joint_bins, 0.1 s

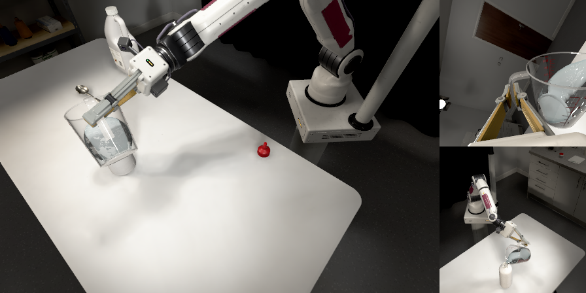R joints -23 35 79 -62 -28 109, 738 428 348, 66 73 -16, 34 -48 -81, 7. Camera 500 797 691, -2 -63 -78, -100 5 -1

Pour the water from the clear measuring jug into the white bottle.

128 128 128 127 128 129 0
